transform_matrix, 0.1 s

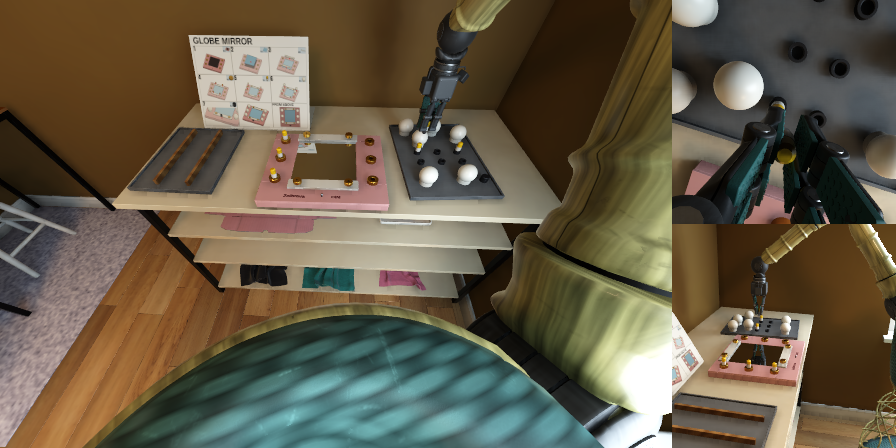R 691 -523 124, 0 0 -100, -97 26 0, 12. Base. Head -19 52. Camera 121 -25 521, 58 -20 -79, -33 -95 0
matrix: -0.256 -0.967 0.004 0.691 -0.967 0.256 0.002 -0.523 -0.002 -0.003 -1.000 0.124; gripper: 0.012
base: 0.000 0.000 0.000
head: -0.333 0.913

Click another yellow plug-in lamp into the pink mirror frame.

matrix: -0.255 -0.967 0.008 0.724 -0.967 0.255 0.006 -0.479 -0.007 -0.006 -1.000 0.124; gripper: 0.000
head: -0.332 0.913
